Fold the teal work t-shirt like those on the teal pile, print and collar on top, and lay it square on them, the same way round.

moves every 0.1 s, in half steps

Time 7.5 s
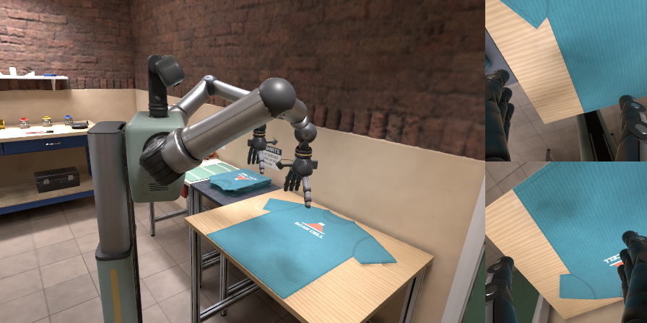C517 R555608501500600500476500597126t500425645i523574647m500574647r477574647e519516436 L521611589499600500523500403126t500576645i523426647m500426647r477426647e457520624

R498498499 L498498499
B500499502
B501497508
R497500497 L497498497 B503494516
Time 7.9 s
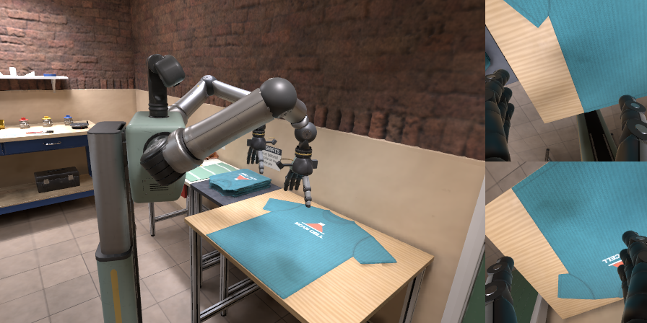C517 R556608503500600500475500597126t500425645i523574647m500574647r477574647e520516437 L520611591499600500524500403126t500576645i523426647m500426647r477426647e456520624

B504491524
B505489531
B506486539
B508483546
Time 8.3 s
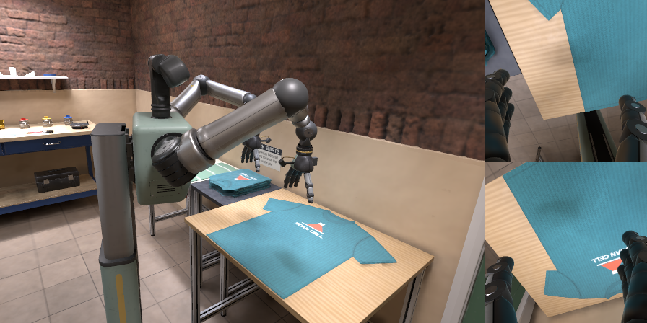C517 R558608512500600500465500594126t500425645i523574647m500574647r477574647e528516443 L513611596499600500534500406126t500576645i523426647m500426647r477426647e448520624

B509481552
L499498497 B510479558
B511477564
B512476568
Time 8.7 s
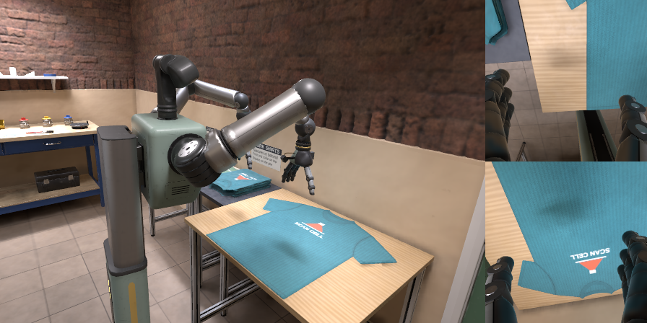C517 R560608530500600500448500585126t500425645i523574647m500574647r477574647e543516456 L501611605500600499551500414126t500576645i523426647m500426647r477426647e432520620

B513475572
B513473576
B514472579
B514472580
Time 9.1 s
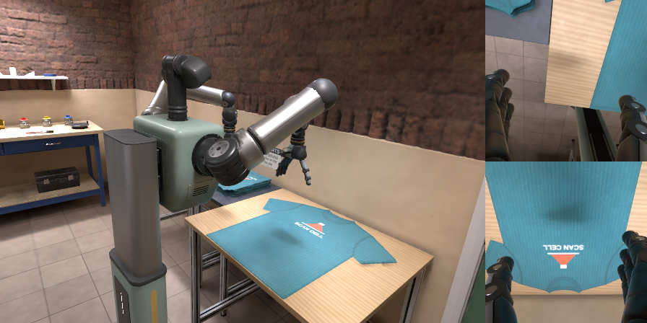C517 R558608553500600500430500571126t500425645i523574647m500574647r477574647e558516477 L483611612500600499569500428126t500576645i523426647m500426647r477426647e413520611

B515471582
R499498498 B515470583
B515471582
B514471582
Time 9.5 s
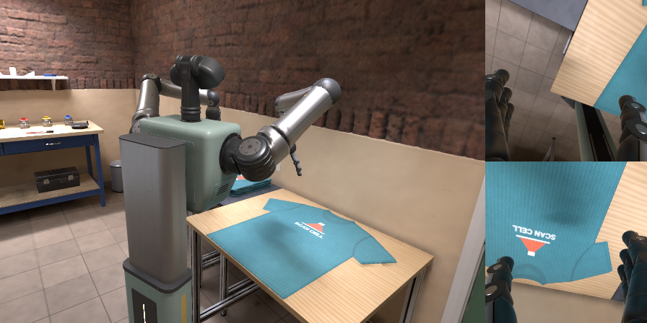C517 R549608577500600500414500551126t500425645i523574647m500574647r477574647e569516503 L462611615500600499585500448126t500576645i523426647m500426647r477426647e394520596

B514472579
B514473576
B513474573
B512475569
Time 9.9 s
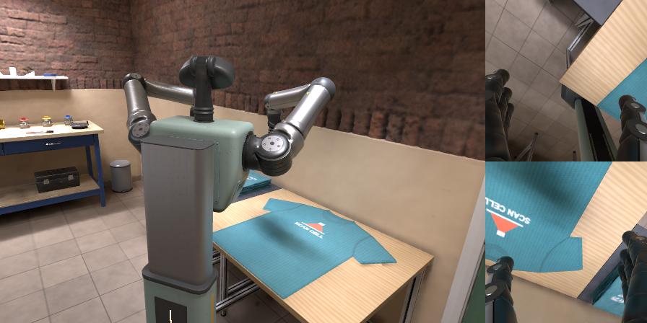C517 R537608596500600500405500530126t500425645i523574647m500574647r477574647e572516528 L443611613500600499595500468126t500576645i523426647m500426647r477426647e381520579

B511477565
B510479559
B509481554
B508483547
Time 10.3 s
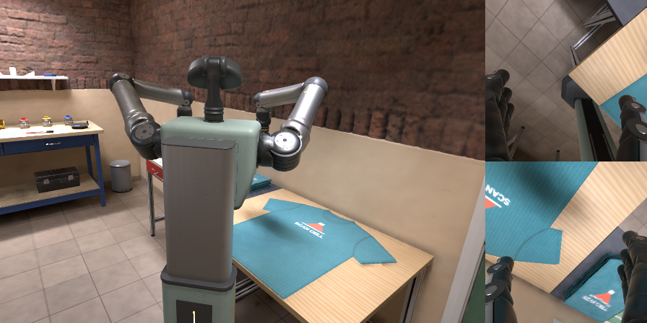C517 R524608608500600500401500513126t500425645i523574647m500574647r477574647e571516549 L429611608500600499599500486126t500576645i523426647m500426647r477426647e374520563

B506486539
B505489532
B504491525
B503494517
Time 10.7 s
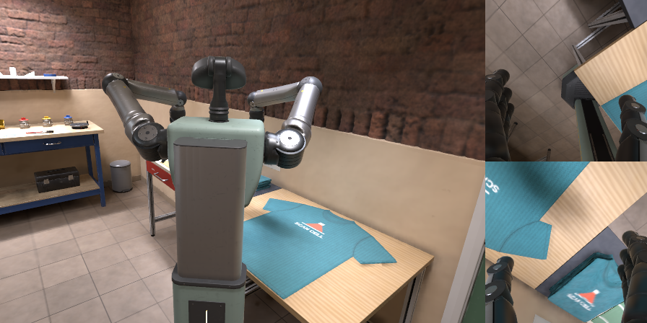C517 R517608613500600500400500504126t500425645i523574647m500574647r477574647e569516560 L422611605500600499600500494126t500576645i523426647m500426647r477426647e371520554

B501496509
hold
hold
hold
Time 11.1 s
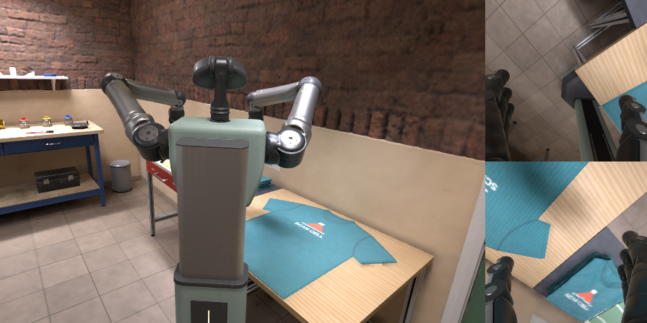C517 R516608614500600500400500503126t500425645i523574647m500574647r477574647e569516561 L422611604500600499600500495126t500576645i523426647m500426647r477426647e371520553

hold
hold
R510506499500502500500 L509504491500492500500t500499500
R522512499500506500500t500501500i500499500m500499500r500499500 L519510480500484500500t500498500i500502500m500502500r500502500
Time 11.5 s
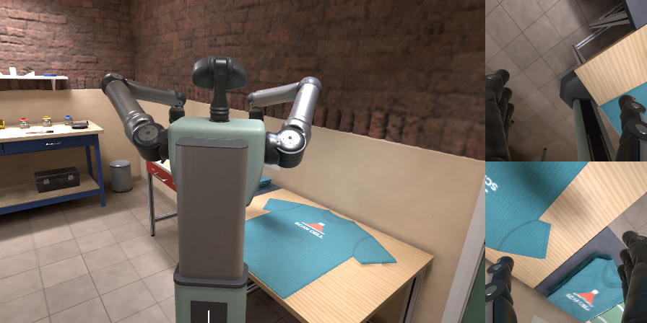C517 R518609614500600500400500505126t500425645i523574647m500574647r477574647e569517561 L423612603500600499600500500126t500575645i523426647m500426647r477426647e371521553

R534520500500510500500t500503501 L528518471500476500500t500497502i500502501m500502501r500502501
R542526501500512500500t500510504i500495502m500495502r500495502 L535524464500468500500t500490504i500506502m500506502r500506502
R546528502500514500500t500502500i500498500m500498500r500498500 L537526460500466500500t500497500i500502500m500502500r500502500
R548528504500514500500t500502500i500499500m500499500r500499500 L537526460500464500500t500497500i500501500m500501500r500501500
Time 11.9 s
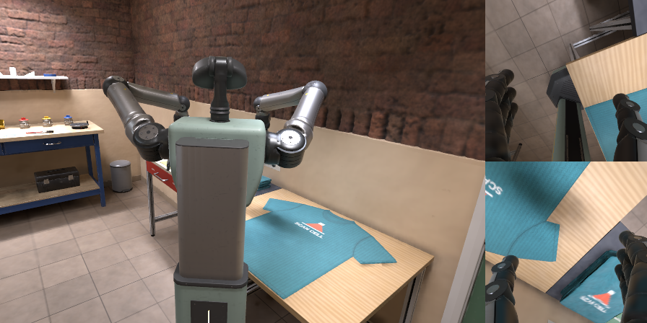C517 R527615615500600500401500514122t500430647i523570648m500570648r477570648e575520561 L430618596500600499597500523121t500569647i523431648m500431648r477431648e371523555

R546528504500512500500t500510503i500495502m500495502r500495502 L537526462500464500500t500489503i500505502m500505502r500505502
R544530504500512500500t500499498i500500499m500500499r500500499 L537526462500464500500t500502498i500500499m500500499r500500499
R544528502502514500500t500500498i500498499m500498499r500498499 L537528460500466500500t500500498i500502499m500502499r500502499
R544526502502514500500t500498497e521514497 L535526460500466500500e520508519
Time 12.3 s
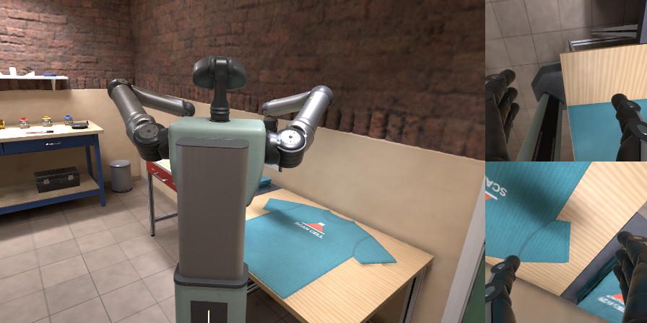C517 R536621616500600500403500524118t500432646i523568647m500568647r477568647e581525560 L438624588500600499588501548117t500567646i523433647m500433647r477433647e374526559

R544528504500514500500t500501498i500497499m500497499r500497499 L535526462500464498500t500499498i500502499m500502499r500502499e522506519
R544528504500514500500t500503499i500496499m500496499r500496499 L537526460500464498500t500498499i500504499m500504499r500504499e523510523
R544530504500512500500t500503500i500496500m500496500r500496500 L537526460500464500500t500497500i500504500m500504500r500504500
R544528504500512500500t500504502e522530501 L535526462500466500500t500497500i500505500m500505500r500505500
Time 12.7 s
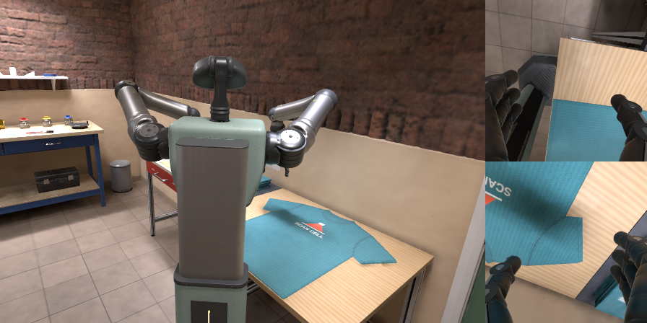C517 R546628618500600500406500533111t500435645i523564647m500564647r477564647e586528559 L446630580500600499572500570111t500565645i523437647m500437647r477437647e379527564

R546528504500514500500t500515503i500493502m500493502r500493502 L535528462500464500500t500497500
R544528504500514498500t500501500i500497500m500497500r500497500 L537528462500464500500i500504500m500504500r500504500
R544528502500512498500t500501499i500496500m500496500r500496500 L535526460500466500500t500497500
R542526503502512500500t500498498i500498499m500498499r500498499 L535526462500466498500i500504500m500504500r500504500
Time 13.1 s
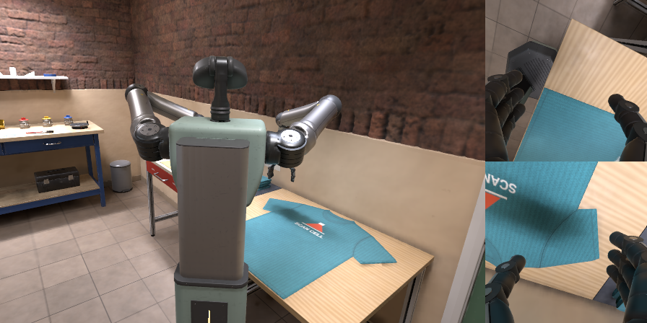C517 R556635619500600500410500543102t500439646i523559647m500559647r477559647e590534559 L454636572500600500551500586104t500562645i523441647m500441647r477441647e387531570

R542526503502514500500i500497499m500497499r500497499 L535526462500464498500t500497500
R544528504500514500500t500502499i500497500m500497500r500497500e516532500 L535526462500464500500t500497500i500504500m500504500r500504500
R544528504500514500500t500504500e518536498 L535526462500464500500t500497500
R544530504500512500500t500504500i500497500m500497500r500497500e518540498 L535528460500464500500t500497500i500504500m500504500r500504500
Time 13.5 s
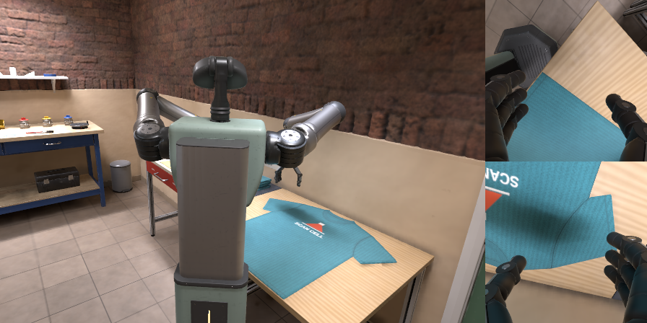C517 R566641620500600500415500552097t500441645i523556647m500556647r477556647e595540557 L462642564500600500525500597097t500559645i523445647m500445647r477445647e397535576

R542528503500512498500t500514501i500492501m500492501r500492501 L535526462500466500500t500497499
R542528503500514498500t500501500i500498500m500498500r500498500 L533528462500466500500t500497499i500504500m500504500r500504500e556520519
R542526503502514500500t500502500i500498500m500498500r500498500 L533528462500464498500t500496500
R542526501500514500500t500499499i500498499m500498499r500498499 L533526460500464498500t500496500i500503500m500503500r500503500
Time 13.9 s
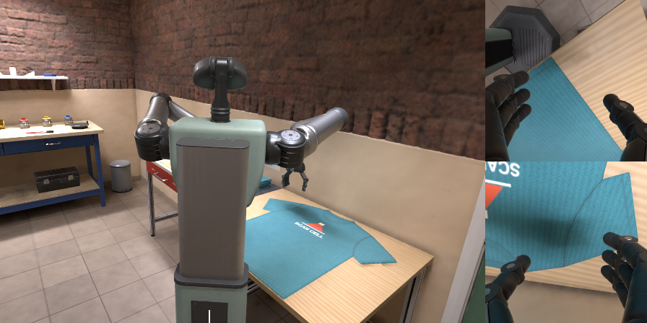C517 R576648622500600500420500560088t500446646i523552647m500552647r477552647e598546556 L470649556500600500499500600089t500555645i523448647m500448647r477449647e409540581

R542526503500512500500t500502499 L535526460500464500500t500496500
R542528505500512498500t500503500i500497500m500497500r500497500e508536501 L533528462500464500500t500496500i500504500m500504500r500504500
R542528503500514498500t500503500e508532499 L533526464500466498500t500496500i500503500m500503500r500503500
R542526503500514500500t500510500i500494500m500494500r500494500 L533526462500466500500t500496500i500504500m500504500r500504500
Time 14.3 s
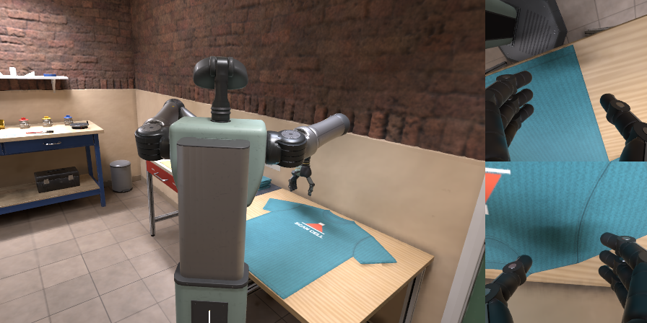C517 R585655623500600499427500568082t500449645i523548647m500548647r477548647e600552556 L478655548500600500472500596082t500551645i523452647m500452647r477452647e422546583

R542526503502512500500t500500499i500499500m500499500r500499500 L533528460500464500500
R542526503502512498500t500502500i500496500m500496500r500496500 L535526462500464498500t500497500i500504500m500504500r500504500
R542526503500514498500t500501500i500498500m500498500r500498500 L533526462500466498500t500497500
R540524505500514500500e497532508 L531526464500468500500t500497500i500503500m500503500r500503500
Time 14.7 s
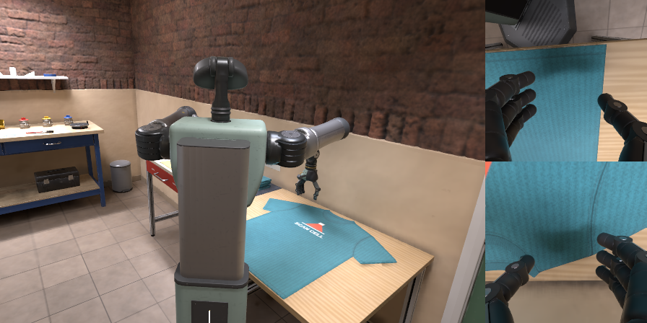C517 R595661624500600500434500575075t500452645i523545647m500545647r477545647e601556556 L486661540500600500448500585075t500548645i523455647m500455647r477456647e436554584

R534522502500510500500t500513500i500493500m500493500r500493500e499534506 L526522469500472500500t500497500
R524514499500508498500t500501500i500499500m500499500r500499500e495522505 L519514478502480500500t500496500i500503500m500503500r500503500
R510506499t500504500i500497500m500497500r500497500e495510507 L508506487500490500500t500488500i500507500m500507500r500507500
Rt500498500i500502500m500502500r500502500 Lt500499500i500501500m500501500r500501500
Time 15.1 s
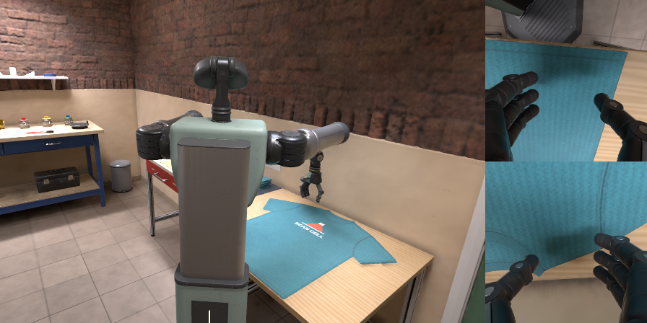C517 R600664625500600500438500578067t500457645i523541647m500541647r477541647e601561557 L489664536499600500438500578064t500542645i523460647m500460647r477460647e444558582

L496500498500500498500t500501500i500498500m500498500r500498500
Li500497500
Lm500498500r500498500
hold
hold
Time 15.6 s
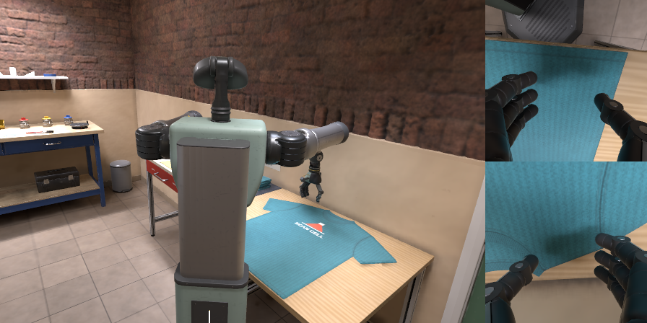C517 R600664625501600500438501578069t500456645i523543647m500543647r477543647e601561557 L489664536500600500438500578069t500544645i523458647m500457647r477457647e443559582

R497496496t500499500 L496498498
hold
hold
R496496498 L498498498
hold
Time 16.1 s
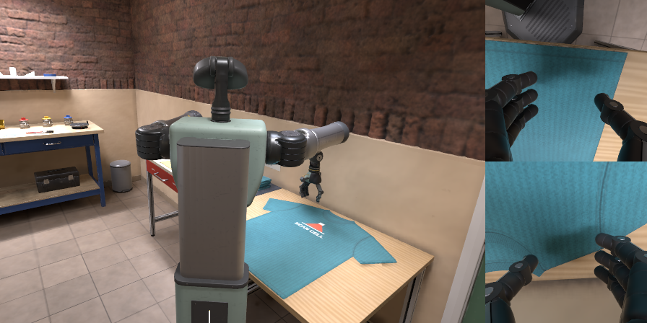C517 R599664625501600500438501578069t500456645i523543647m500543647r477543647e601561557 L489664536500600500438500578070t500544645i523458647m500457647r477457647e443559582

hold
R499520494 L499522496
R499542492502500502500 L499544494
R499552492 L500554496500498500500
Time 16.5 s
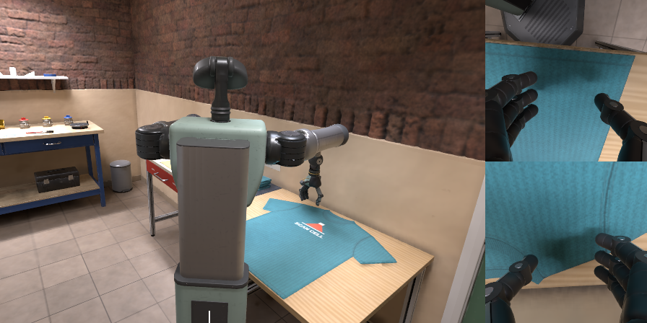C517 R599670624500600500438500578069t500456645i523543647m500543647r477543647e601563557 L489670536500600500438500578070t500544645i523458647m500457647r477457647e444562582

R499548494 L500550496e508534497
R497528496 L499530496
hold
R496496498
